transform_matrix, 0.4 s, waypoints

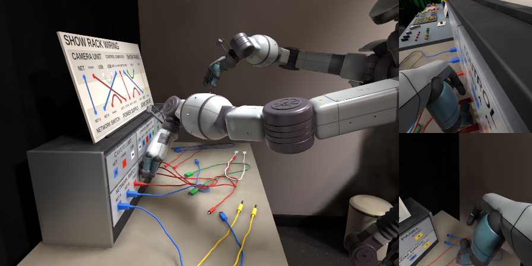R 775 -349 1142, 45 16 -88, 35 -94 0, 21, tips 24 29 134, 25 87 135, 9 54 92. L 963 81 884, 39 -11 -91, 5 -99 14, 9, tips 24 -37 133, 26 -78 135, 9 -55 91. Base. Camera 698 960 1275, 8 -96 -26, -100 -8 -1
right matrix: 0.823 0.349 0.447 0.775 0.308 -0.937 0.165 -0.349 0.477 0.002 -0.879 1.142; gripper: 0.021; thumb: 0.024 0.029 0.134; index: 0.025 0.087 0.135; middle: 0.009 0.054 0.092
left matrix: 0.919 0.046 0.392 0.963 0.097 -0.989 -0.110 0.081 0.383 0.139 -0.913 0.884; gripper: 0.009; thumb: 0.024 -0.037 0.133; index: 0.026 -0.078 0.135; middle: 0.009 -0.055 0.091
base: 0.000 0.000 0.000

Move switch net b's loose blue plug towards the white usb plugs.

right matrix: 0.823 0.349 0.447 0.774 0.308 -0.937 0.165 -0.349 0.477 0.002 -0.879 1.142; middle: 0.009 0.054 0.093
left matrix: 0.915 -0.154 0.374 0.926 -0.096 -0.981 -0.169 0.052 0.392 0.119 -0.912 0.915; gripper: 0.014; thumb: 0.024 -0.033 0.133; index: 0.025 -0.082 0.135; middle: 0.009 -0.054 0.093
